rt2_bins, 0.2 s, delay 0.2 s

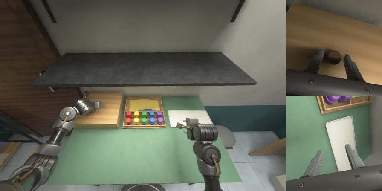R 456 -261 906, 57 0 -82, 82 0 57, 52. L 650 341 883, 69 2 -73, 2 -100 0, 48. Base. Head 0 46. Camera 131 0 1515, 70 0 -72, 0 -100 0

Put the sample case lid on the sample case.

0 128 128 128 128 128 128 133 128 128 128 128 128 128 235 128 128 128 128 128
